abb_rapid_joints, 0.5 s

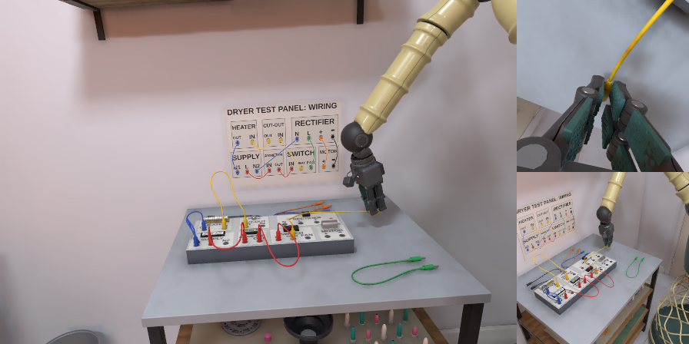R joints 143 26 13 123 -59 -53 -9, 575 -312 74, -17 -25 -95, 84 -55 0, 10. Torso joints 529. Camera 176 597 499, 66 -68 -30, -73 -68 -6
MoveAbsJ [143.1,25.6,13.0,122.7,-59.4,-52.6,-9.0], vmax, fine, tool0;
g_MoveTo 10.1;
Set_torso [529.4];

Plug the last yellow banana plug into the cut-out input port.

MoveAbsJ [143.8,26.1,13.3,122.7,-59.0,-53.5,-9.4], vmax, fine, tool0;
g_MoveTo 0.0;
